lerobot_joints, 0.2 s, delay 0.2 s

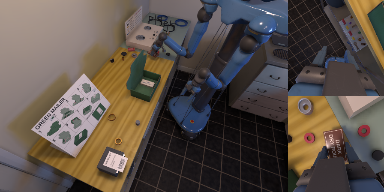R joints 27 -1 128 -14 -111 33, 385 -426 78, 14 -32 -94, -92 -39 0, 58. L joints -3 1 136 -2 -112 3, 457 200 124, 41 0 -91, 1 -100 0, 60. Torso joints 737. Base. Camera 1060 672 1003, -29 -54 -79, -90 44 3
{"right_j1.pos": 26.9, "right_j2.pos": -0.6, "right_j3.pos": 128.3, "right_j4.pos": -13.7, "right_j5.pos": -111.1, "right_j6.pos": 33.2, "right_grip.pos": 62, "left_j1.pos": -3.2, "left_j2.pos": 0.5, "left_j3.pos": 135.9, "left_j4.pos": -1.5, "left_j5.pos": -112.3, "left_j6.pos": 3.1, "left_grip.pos": 64, "t1.pos": 737.4, "forward.pos": 0.0, "left.pos": 0.0, "turn_left.pos": 0.0}

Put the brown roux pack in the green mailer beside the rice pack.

{"right_j1.pos": 27.0, "right_j2.pos": 0.0, "right_j3.pos": 129.8, "right_j4.pos": -13.7, "right_j5.pos": -112.5, "right_j6.pos": 32.9, "right_grip.pos": 58, "left_j1.pos": -3.1, "left_j2.pos": 0.5, "left_j3.pos": 136.0, "left_j4.pos": -1.5, "left_j5.pos": -112.3, "left_j6.pos": 3.1, "left_grip.pos": 64, "t1.pos": 737.4, "forward.pos": 0.1, "left.pos": 0.1, "turn_left.pos": 0.0}
